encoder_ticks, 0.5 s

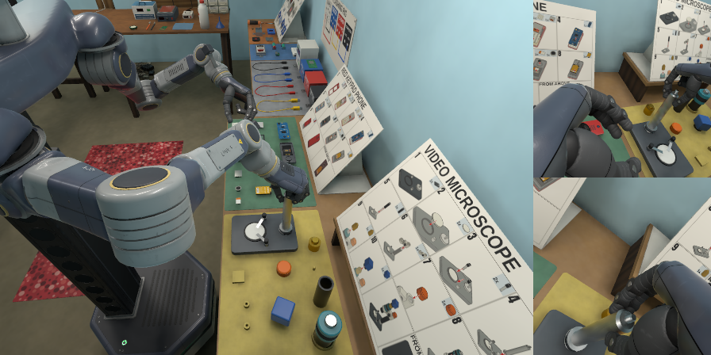R joints 25 103 -109 96 62 -59 84, 554 -75 165, 0 1 -100, 100 0 0, 17, tips 15 29 124, 23 60 126, 7 61 126, -10 42 56, -22 42 51. L joints -95 -46 110 114 93 -71 27, 425 171 248, -10 -81 -58, -99 12 0, 30, tips 15 -24 124, 24 -69 126, 6 -69 125, -10 -40 66, -22 -39 60. Torso joints 587. Base. Camera 461 -567 739, 5 70 -71, 100 -6 1
2336,3223,805,3136,2752,1371,3004,17,15,29,124,23,60,126,7,61,126,-10,42,56,-22,42,51,971,1521,3301,3340,3111,1237,2351,30,15,-24,124,24,-69,126,6,-69,125,-10,-40,66,-22,-39,60,587,0,0,2048

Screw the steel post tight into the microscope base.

2088,3171,808,2874,2899,930,3516,2,20,50,117,21,46,121,6,48,120,-11,43,56,-21,42,51,971,1521,3302,3340,3112,1236,2351,30,15,-24,124,24,-70,126,6,-69,125,-10,-41,66,-21,-39,60,587,0,0,2048
